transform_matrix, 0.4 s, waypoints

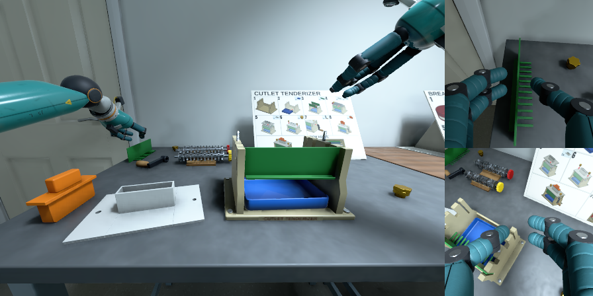R 501 -267 232, 66 38 -65, 50 -87 -1, 22, tips 0 -20 146, 12 19 147, -12 19 146. L 781 293 88, 81 -3 -59, -4 -100 0, 28, tips 0 23 146, 12 -22 147, -12 -22 147. Base. Head -4 15. Camera 200 -6 186, 97 -6 -25, -6 -100 0
right matrix: 0.569 0.496 0.656 0.501 0.318 -0.868 0.381 -0.267 0.758 -0.008 -0.652 0.232; gripper: 0.022; thumb: 0.000 -0.020 0.146; index: 0.012 0.019 0.147; middle: -0.012 0.019 0.146
left matrix: 0.585 -0.038 0.810 0.781 -0.026 -0.999 -0.029 0.293 0.810 -0.004 -0.586 0.088; gripper: 0.028; thumb: 0.000 0.023 0.146; index: 0.012 -0.022 0.147; middle: -0.012 -0.022 0.147
base: 0.000 0.000 0.000
head: -0.062 0.255

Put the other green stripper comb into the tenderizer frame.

right matrix: 0.569 0.497 0.655 0.501 0.319 -0.868 0.381 -0.267 0.758 -0.008 -0.652 0.231; gripper: 0.023; thumb: 0.000 -0.021 0.145; index: 0.012 0.019 0.146; middle: -0.012 0.018 0.147
left matrix: 0.586 -0.046 0.809 0.805 -0.030 -0.999 -0.035 0.292 0.810 -0.004 -0.587 0.043
